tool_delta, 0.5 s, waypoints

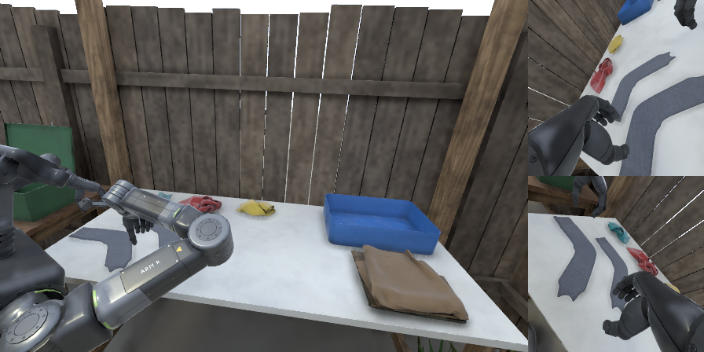R -416 494 704, 1 100 0, -21 0 98, 49, tips 15 15 125, 21 79 126, 4 79 125, -12 80 122, -27 82 109. L -686 496 893, 1 100 0, -81 0 -58, 50, tips 15 -14 125, 21 -79 125, 4 -79 126, -12 -80 122, -28 -81 109. Base. Camera 641, 1 35 94, 100 -4 0

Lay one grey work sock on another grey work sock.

R594534598498500500501t500500500i500500500m500499500r500500500l500500500 L432571597501499478501t500500500i500500500m500500500r500500500 B500500500
